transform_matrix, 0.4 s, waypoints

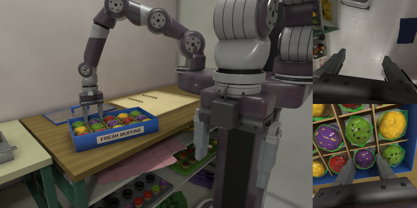R 371 -484 55, 0 0 -100, 96 -28 0, 55. L 466 175 172, 0 0 -100, 0 100 0, 94. Base. Camera 747 283 358, -68 -67 -28, -70 72 -2
right matrix: 0.275 0.961 -0.004 0.371 0.961 -0.275 0.000 -0.484 -0.001 -0.003 -1.000 0.055; gripper: 0.055
left matrix: -1.000 0.000 -0.002 0.466 0.000 1.000 0.002 0.175 0.002 0.002 -1.000 0.172; gripper: 0.094
base: 0.000 0.000 0.000

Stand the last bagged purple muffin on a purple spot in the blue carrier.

right matrix: 0.275 0.961 -0.005 0.371 0.961 -0.275 0.001 -0.484 0.000 -0.005 -1.000 0.055; gripper: 0.053
left matrix: -1.000 0.000 -0.003 0.466 0.000 1.000 0.002 0.175 0.003 0.002 -1.000 0.172
